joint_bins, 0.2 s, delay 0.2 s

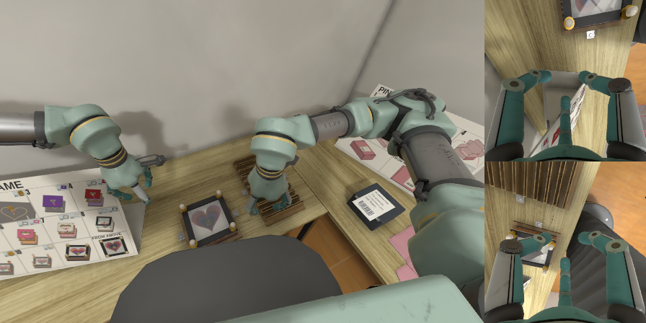R joints 84 34 -91 134 -133 111 63, 345 -117 187, 0 -1 -100, -100 -3 0, 49, tips 0 -33 146, 28 16 146, -29 16 147. L joints 110 42 -126 117 -107 75 -95, 436 220 186, 0 0 -100, -81 -59 0, 50, tips 0 33 146, 29 -17 147, -28 -16 146. Torso joints 388. Base. Camera 102 -13 668, 63 -11 -77, -17 -98 0

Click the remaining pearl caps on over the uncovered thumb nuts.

done
